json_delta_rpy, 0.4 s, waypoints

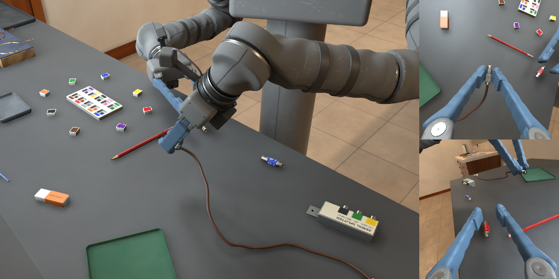R 306 -196 57, 77 60 -20, 62 -79 0, 28. L 483 -188 98, -18 -55 -82, -95 30 1, 11. Camera 1094 23 587, -78 -18 -61, -22 98 -1

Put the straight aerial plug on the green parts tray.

{"right": {"position": {"x": 27.3, "y": -52.4, "z": 51.9}, "rotation": {"roll": 3.8, "pitch": -4.8, "yaw": -5.0}}, "left": {"position": {"x": 97.4, "y": -22.9, "z": -4.1}, "rotation": {"roll": 0.3, "pitch": -0.4, "yaw": 19.9}, "grip": 0.00}}
